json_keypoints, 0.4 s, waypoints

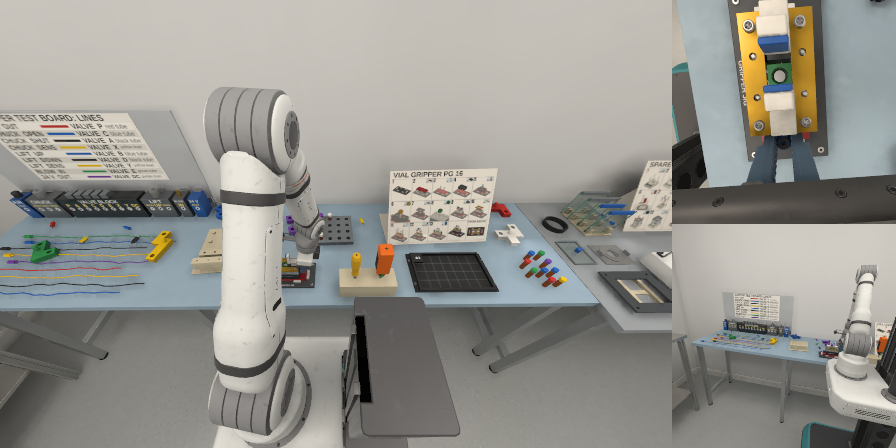R 39 -375 58, 18 0 -98, 1 -100 0, 13. Base. Head -90 46. Camera -76 69 738, 0 -70 -72, -100 0 0
{"arm": {"points": [17.7, -375.1, 175.9, 38.6, -358.4, 57.7, 38.9, -391.9, 57.8]}, "base": [0.0, 0.0, 0.000], "head": [-1.571, 0.800]}

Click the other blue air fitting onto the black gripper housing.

{"arm": {"points": [16.7, -376.7, 166.9, 38.0, -366.4, 48.8, 38.1, -386.9, 48.9]}, "base": [0.1, 0.0, 0.000], "head": [-1.569, 0.800]}
